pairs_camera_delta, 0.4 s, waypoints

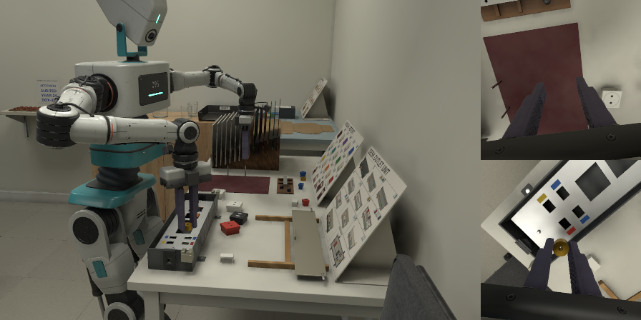R -144 175 1150, 0 97 26, 83 -14 54, 24. L 23 -23 1728, -1 97 26, -10 26 -96, 50. Base. Camera 579, 1 -97 -26

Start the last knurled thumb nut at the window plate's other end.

R: position x=-38 y=+39 z=-12 rotation rx=-0.1 ry=-5.2 rz=-0.9 grip=-24 | L: position x=+0 y=+0 z=-1 rotation rx=-0.1 ry=+0.0 rz=+0.1 | base forward=+0 left=+0 turn_left=+0.0
